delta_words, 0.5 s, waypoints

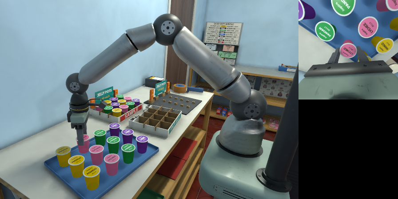R -247 422 661, 0 100 0, 13 0 -99, 53. Base. Camera 1262, 1 35 94, 100 -4 0

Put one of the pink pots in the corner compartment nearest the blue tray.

R right 35 up 79 away 37 ccw 1 close 13 B500500500
